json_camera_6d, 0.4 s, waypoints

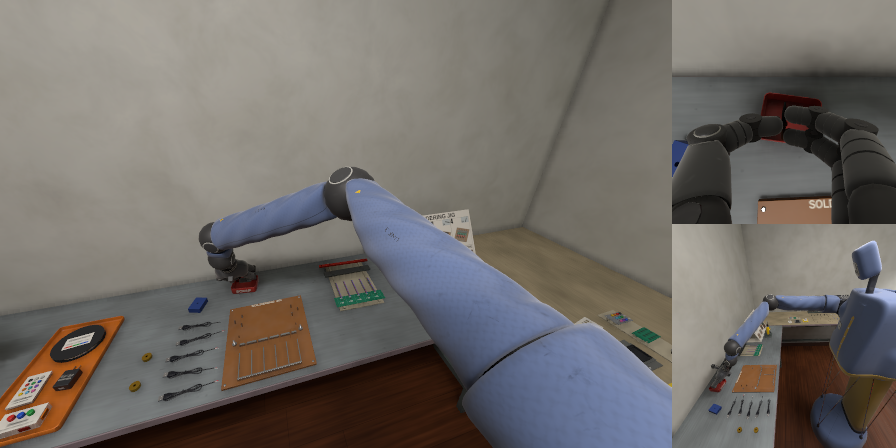R -395 220 1010, -13 43 89, 98 -10 19, 1, tips 0 -13 159, 15 10 160, -15 10 160. Base. Head -16 27. Camera 1524, 0 -89 -46
{"arm": {"position": [-0.395, 0.220, 1.010], "rotation": [-0.169, -0.897, 0.408, 0.977, -0.097, 0.191], "gripper": 0.001, "thumb": [0.000, -0.013, 0.159], "index": [0.015, 0.010, 0.160], "middle": [-0.015, 0.010, 0.160]}, "base": [0.000, 0.000, 0.000], "head": [-0.277, 0.469]}

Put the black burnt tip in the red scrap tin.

{"arm": {"position": [-0.394, 0.224, 1.021], "rotation": [-0.169, -0.897, 0.408, 0.977, -0.096, 0.191], "gripper": 0.000, "thumb": [0.000, -0.010, 0.157], "index": [0.015, 0.007, 0.159], "middle": [-0.015, 0.009, 0.159]}, "base": [0.000, 0.000, 0.000], "head": [-0.277, 0.468]}
